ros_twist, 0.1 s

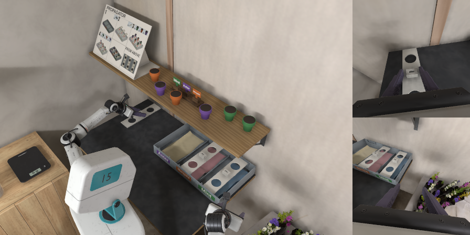R 483 -251 1058, 65 28 -71, 38 -92 0, 77. L 562 659 912, 75 11 -65, 14 -99 0, 54. Base. Camera -77 -660 2153, 43 61 -66, 82 -57 -1

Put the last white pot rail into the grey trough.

right_twist: {linear: {x: 0.000, y: 0.000, z: 0.000}, angular: {x: 0.00, y: 0.00, z: 0.00}}
right_gripper: {position: 0.077}
left_twist: {linear: {x: 0.000, y: 0.000, z: 0.000}, angular: {x: 0.00, y: 0.00, z: 0.00}}
left_gripper: {position: 0.014}
cmd_vel: {linear: {x: 0.000, y: 0.000}, angular: {z: 0.00}}
